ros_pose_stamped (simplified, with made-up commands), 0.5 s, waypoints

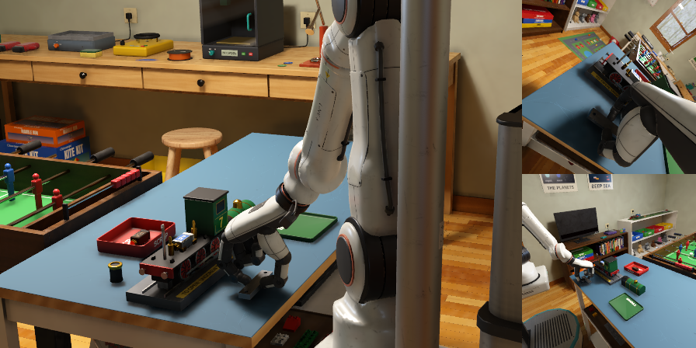R 430 -202 791, 2 -12 -99, 98 18 0, 8, tips 25 44 154, 26 83 156, 9 64 90, -14 61 79, -31 59 72. Base. Camera -428 1000 1482, 55 -78 -30, -83 -56 -3
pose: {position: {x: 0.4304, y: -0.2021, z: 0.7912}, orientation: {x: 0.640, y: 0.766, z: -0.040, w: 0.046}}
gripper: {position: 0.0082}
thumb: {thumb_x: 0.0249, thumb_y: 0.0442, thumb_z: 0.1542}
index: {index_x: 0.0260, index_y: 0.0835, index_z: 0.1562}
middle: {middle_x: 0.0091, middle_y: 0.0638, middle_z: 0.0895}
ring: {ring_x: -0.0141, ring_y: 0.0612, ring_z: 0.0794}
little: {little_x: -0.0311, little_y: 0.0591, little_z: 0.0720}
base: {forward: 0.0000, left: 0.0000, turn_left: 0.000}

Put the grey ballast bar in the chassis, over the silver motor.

pose: {position: {x: 0.4826, y: -0.1903, z: 0.8789}, orientation: {x: 0.642, y: 0.764, z: -0.040, w: 0.044}}
gripper: {position: 0.0000}
thumb: {thumb_x: 0.0266, thumb_y: 0.0597, thumb_z: 0.1476}
index: {index_x: 0.0285, index_y: 0.0687, index_z: 0.1485}
middle: {middle_x: 0.0091, middle_y: 0.0639, middle_z: 0.0895}
ring: {ring_x: -0.0143, ring_y: 0.0616, ring_z: 0.0790}
little: {little_x: -0.0306, little_y: 0.0591, little_z: 0.0720}
base: {forward: -0.0001, left: 0.0001, turn_left: 0.000}
